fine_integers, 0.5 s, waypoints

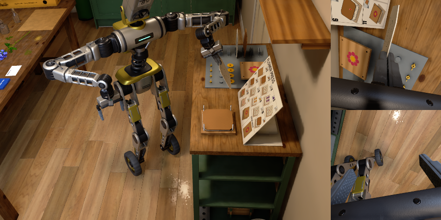R 300 -340 124, 0 0 -100, 0 -100 0, 110. L 404 299 225, 28 35 -89, -56 -69 -45, 0. Base. Camera 1560 -718 1253, -65 36 -67, 54 84 -8
29970,-33959,12372,-31415,13,12,11000,40402,29882,22493,-25365,9003,-2069,40,0,0,0

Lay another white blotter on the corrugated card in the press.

29973,-33977,12412,-31408,14,3,11000,50867,13444,18094,-20791,7182,-3779,22,-2,-2,-5
